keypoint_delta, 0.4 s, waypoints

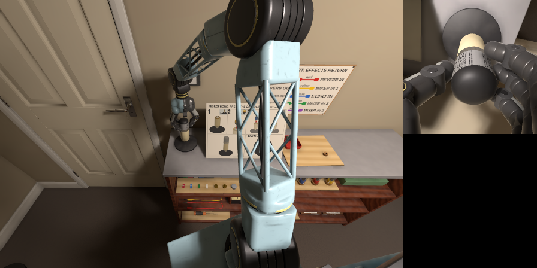R -89 624 680, 0 100 0, -99 0 -13, 45, tips 0 -31 175, 30 25 177, 0 38 179, -30 26 177. Camera 1624, 0 72 70, 100 0 0

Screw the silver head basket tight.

R499499498477500463524500540t500507498i500500500m500487498r500500500
